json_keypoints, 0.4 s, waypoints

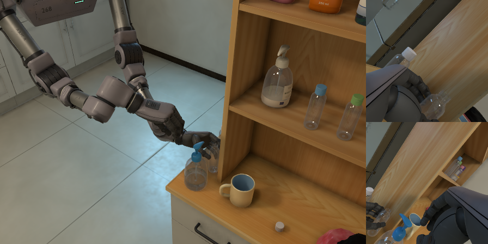R 645 51 1145, 26 25 -93, 68 64 36, 15, tips 15 32 124, 22 61 125, 5 62 125, -12 62 122, -31 63 109. L 678 206 980, 98 -17 -11, -18 -98 -4, 33, tips 15 -21 124, 22 -69 125, 5 -69 125, -13 -68 122, -32 -65 110. Base. Camera 1302 -435 1837, -61 49 -63, 63 78 0
{"right": {"points": [613.6, 20.9, 1256.8, 633.2, 39.5, 1138.6, 656.7, 61.6, 1151.1], "thumb": [15.3, 32.0, 124.5], "index": [21.7, 61.4, 124.9], "middle": [5.0, 61.8, 125.3], "ring": [-12.1, 61.9, 121.9], "little": [-31.5, 63.3, 109.4]}, "left": {"points": [560.8, 227.0, 993.7, 673.5, 180.3, 979.2, 682.9, 232.0, 981.3], "thumb": [15.2, -21.2, 124.4], "index": [22.5, -69.2, 124.9], "middle": [5.0, -68.6, 124.9], "ring": [-12.6, -67.6, 122.3], "little": [-31.9, -65.2, 109.7]}, "base": [0.0, 0.0, 0.000]}

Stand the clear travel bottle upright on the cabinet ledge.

{"right": {"points": [613.7, 20.9, 1256.5, 633.1, 39.7, 1138.3, 656.7, 62.0, 1150.8], "thumb": [15.3, 32.2, 124.5], "index": [21.7, 61.5, 124.8], "middle": [5.0, 61.8, 125.8], "ring": [-12.5, 61.8, 121.9], "little": [-30.9, 63.4, 109.4]}, "left": {"points": [560.7, 227.0, 993.6, 673.2, 179.0, 979.1, 683.1, 233.4, 981.3], "thumb": [15.2, -20.3, 124.4], "index": [22.5, -70.1, 125.0], "middle": [5.0, -69.6, 125.0], "ring": [-12.6, -68.4, 122.2], "little": [-31.9, -66.7, 109.7]}, "base": [0.0, 0.1, 0.000]}
